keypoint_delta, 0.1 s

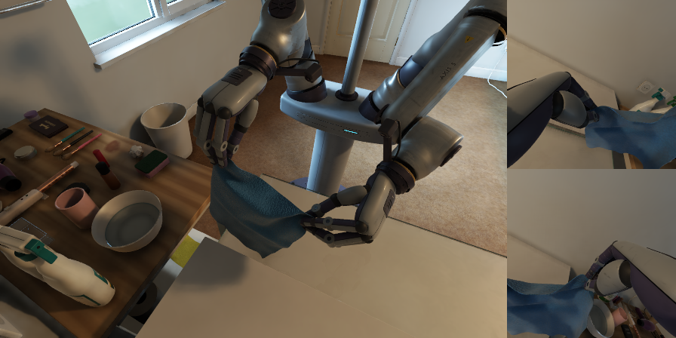R -65 292 307, -26 91 -31, -56 -41 -72, 0, tips 15 44 137, 23 60 137, 5 61 140, -12 53 134. L 83 393 240, -88 45 12, 10 -7 99, 0, tips 16 -43 137, 23 -56 138, 6 -57 140, -12 -53 134. Camera 1358, -3 73 69, 100 5 0

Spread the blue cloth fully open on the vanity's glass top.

R498506495507500494509500492t505533484i499484493m500486493r500500500 L501466478525537510521534511t505467484i498521490m500514492r500500500
